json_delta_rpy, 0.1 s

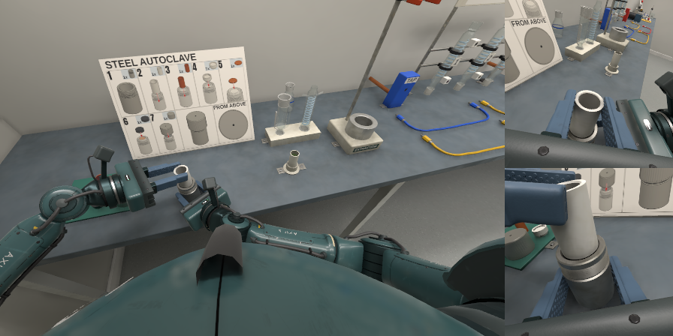R 436 130 30, 76 57 -30, 60 -80 0, 49. L 433 134 118, 48 -84 -26, -87 -50 0, 33. Base. Head -7 49. Camera 107 -9 493, 65 -7 -76, -11 -99 0

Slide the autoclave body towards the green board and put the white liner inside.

{"right": {"grip": 0.36}, "left": {"position": {"x": 0.7, "y": -0.4, "z": -1.7}, "grip": 0.23}}
